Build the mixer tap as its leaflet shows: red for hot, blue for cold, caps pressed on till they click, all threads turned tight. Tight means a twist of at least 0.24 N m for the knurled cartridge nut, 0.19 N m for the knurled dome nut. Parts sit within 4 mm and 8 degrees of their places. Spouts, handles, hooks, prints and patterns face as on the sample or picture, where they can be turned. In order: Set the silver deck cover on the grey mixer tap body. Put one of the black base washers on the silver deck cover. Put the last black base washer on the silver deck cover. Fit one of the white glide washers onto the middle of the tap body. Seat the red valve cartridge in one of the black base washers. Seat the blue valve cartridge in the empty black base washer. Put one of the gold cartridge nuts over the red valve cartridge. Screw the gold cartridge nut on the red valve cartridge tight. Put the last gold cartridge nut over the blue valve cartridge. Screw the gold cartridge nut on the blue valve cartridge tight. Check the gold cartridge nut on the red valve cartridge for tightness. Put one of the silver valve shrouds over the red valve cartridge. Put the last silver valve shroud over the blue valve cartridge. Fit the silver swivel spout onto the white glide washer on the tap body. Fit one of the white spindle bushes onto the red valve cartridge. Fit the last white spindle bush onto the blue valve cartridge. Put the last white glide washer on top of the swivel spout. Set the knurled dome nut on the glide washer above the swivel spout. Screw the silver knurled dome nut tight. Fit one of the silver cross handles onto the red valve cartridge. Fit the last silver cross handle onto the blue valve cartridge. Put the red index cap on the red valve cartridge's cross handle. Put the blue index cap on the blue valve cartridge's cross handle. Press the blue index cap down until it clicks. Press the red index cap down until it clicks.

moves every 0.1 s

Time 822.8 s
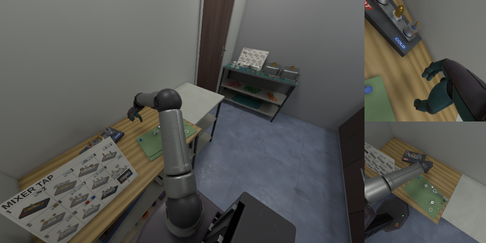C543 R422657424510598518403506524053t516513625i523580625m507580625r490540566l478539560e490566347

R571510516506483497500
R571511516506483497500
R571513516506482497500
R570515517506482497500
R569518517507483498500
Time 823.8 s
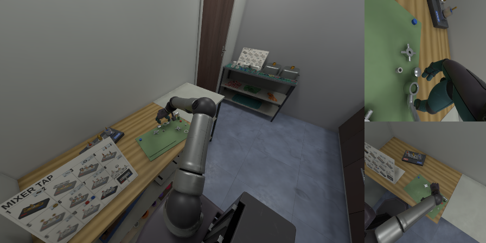C543 R464670435505593536402511485053t516513625i523580625m507580625r490540566l478539560e522578353

hold
hold
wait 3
R499499498
R499499497
hold
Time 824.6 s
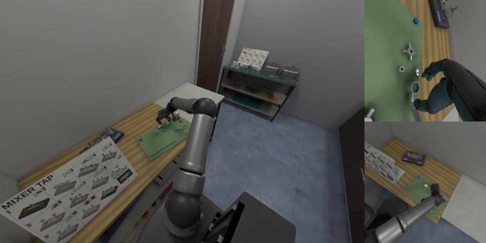C543 R464671434505593536402511485053t516513625i523580625m507580625r490540566l478539560e523578353

R499498498
hold
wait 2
R501501499t499505500i500495500m500495500
R501503499500499500500
R501505499t500505500i500495500m500495500
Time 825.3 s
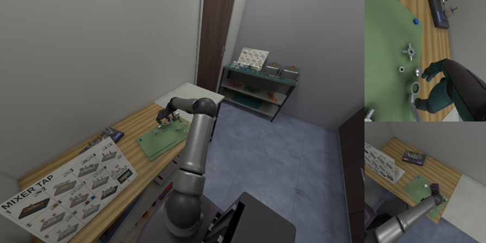C543 R464671434505593536402511485048t515515625i523578625m507578625r490540566l478539560e523579353

R501505500t500501500i500499500m500499500
R501505499500499500500t501507499i500496499m500497499r500500499l501500499
R501505499t500503500i500498500m500498500r500499500l501500500
R501505499500499500500t500509498i500495499m500495499r500500498l500500498
R501505500500499500500t500498500i500501500m500500501r500500501l500500501
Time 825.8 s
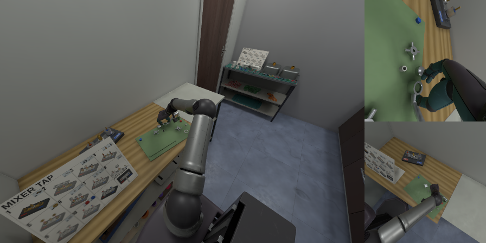C543 R464673435504593536402511483034t515523624i523572625m507572625r490540565l479539559e523580354

R500508500r500500501l500500501
R500510500
R500513499
R500513499
R500509498
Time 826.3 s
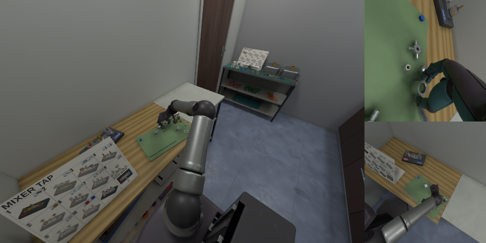C543 R464677435504593535402511483038t515520624i523574625m507573626r490540566l479539560e523583355

hold
hold
R501500499
hold
hold
